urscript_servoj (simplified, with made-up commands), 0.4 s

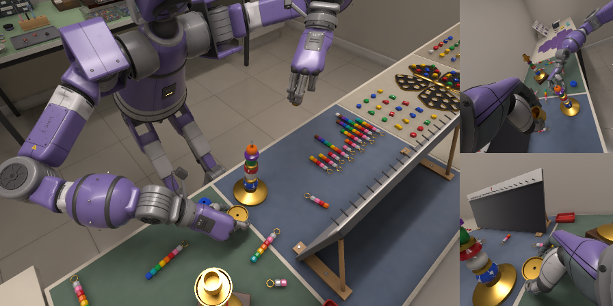R joints 79 60 -63 111 77 -32 46, 513 -92 35, -13 70 -71, 98 18 0, 33, tips 15 13 124, 15 77 125, 6 45 63, -10 43 56. L joints 141 56 -79 110 110 -74 -2, 471 129 286, 0 0 -100, -51 86 0, 22, tips 14 -28 124, 23 -65 125, 7 -65 125, -11 -43 56. Torso joints 342. Base. Camera 797 -315 666, -54 40 -74, 62 78 -3
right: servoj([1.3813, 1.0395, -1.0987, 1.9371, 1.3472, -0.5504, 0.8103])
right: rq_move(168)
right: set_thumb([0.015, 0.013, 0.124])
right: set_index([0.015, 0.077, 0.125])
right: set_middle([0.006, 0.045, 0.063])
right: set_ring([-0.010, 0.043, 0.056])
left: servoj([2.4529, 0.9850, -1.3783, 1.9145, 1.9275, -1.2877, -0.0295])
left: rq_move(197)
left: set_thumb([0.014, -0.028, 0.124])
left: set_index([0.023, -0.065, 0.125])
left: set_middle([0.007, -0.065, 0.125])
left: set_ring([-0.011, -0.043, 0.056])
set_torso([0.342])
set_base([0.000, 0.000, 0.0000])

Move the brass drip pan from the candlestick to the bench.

right: servoj([1.3439, 1.0219, -1.1111, 1.9011, 1.3373, -0.5124, 0.7749])
right: rq_move(209)
right: set_thumb([0.015, 0.025, 0.123])
right: set_index([0.016, 0.065, 0.123])
right: set_ring([-0.010, 0.042, 0.056])
left: servoj([2.4528, 0.9847, -1.3783, 1.9137, 1.9279, -1.2881, -0.0301])
left: rq_move(237)
left: set_thumb([0.015, -0.038, 0.121])
left: set_index([0.022, -0.060, 0.123])
left: set_middle([0.007, -0.060, 0.123])
